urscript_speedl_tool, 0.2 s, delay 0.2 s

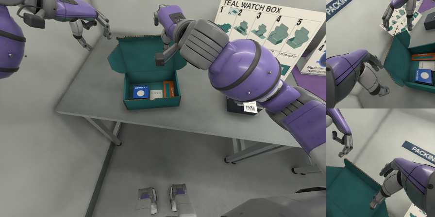R -3 257 415, -19 80 57, -27 -60 75, 79, tips 15 -2 125, 21 89 125, 4 95 125, -12 95 121. L -214 270 412, 2 98 18, -69 14 -71, 56, tips 15 -11 124, 24 -82 126, 6 -82 125, -10 -40 66. Base. Head -6 60. Camera 1389, 0 87 50, 100 0 0

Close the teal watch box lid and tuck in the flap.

speedl(in_tool([-0.095, 0.004, -0.005, 0.39, 0.27, -0.35]), a=5) # right
rq_move(97) # right
set_thumb([0.001, 0.038, -0.002]) # right
set_index([0.000, 0.000, 0.000]) # right
set_middle([0.000, -0.002, 0.001]) # right
set_ring([0.000, 0.002, 0.000]) # right
speedl(in_tool([-0.002, -0.044, 0.017, 0.08, 0.13, -0.06]), a=5) # left
rq_move(107) # left
set_thumb([0.000, 0.000, 0.000]) # left
set_index([0.000, 0.000, 0.000]) # left
set_middle([0.000, 0.000, 0.000]) # left
set_ring([0.000, 0.000, 0.000]) # left
set_base([0.000, 0.000, 0.00])
set_head([0.00, 0.00])
